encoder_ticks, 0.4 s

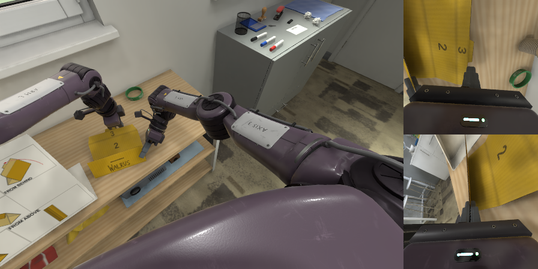R joints 69 -8 -109 19 -63 63 49, 507 83 27, -42 71 -57, 80 0 -59, 1. L joints 87 16 -106 54 -65 -1 40, 657 135 75, 21 0 -98, 98 0 21, 0. Torso joints 711. Base. Camera 123 -26 649, 51 -21 -83, -38 -93 0
2834,1956,809,2259,1334,2760,2603,1,3034,2229,844,2667,1309,2035,2506,0,711,0,0,2048

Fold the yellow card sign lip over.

2833,1955,809,2257,1337,2756,2604,0,3067,2336,882,2887,1270,1968,2594,16,711,0,0,2048
